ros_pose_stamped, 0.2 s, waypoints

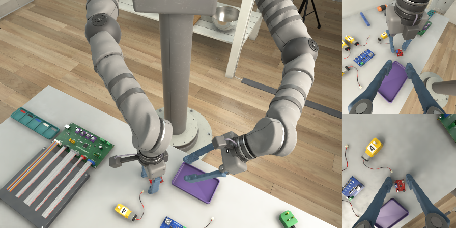R 679 -15 17, 5 -9 -99, -85 -52 0, 42. L 657 104 81, 9 -74 -67, -99 -12 0, 42. Camera 957 89 724, -61 -8 -79, -11 99 -1
right_pose: {position: {x: 0.6790, y: -0.0152, z: 0.0166}, orientation: {x: 0.871, y: -0.489, z: 0.046, w: 0.027}}
right_gripper: {position: 0.0420}
left_pose: {position: {x: 0.6569, y: 0.1044, z: 0.0814}, orientation: {x: 0.684, y: -0.606, z: 0.304, w: 0.270}}
left_gripper: {position: 0.0416}

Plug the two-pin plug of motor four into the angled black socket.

right_pose: {position: {x: 0.6790, y: -0.0151, z: 0.0167}, orientation: {x: 0.870, y: -0.489, z: 0.046, w: 0.028}}
right_gripper: {position: 0.0020}
left_pose: {position: {x: 0.6571, y: 0.1041, z: 0.0813}, orientation: {x: 0.684, y: -0.606, z: 0.304, w: 0.270}}
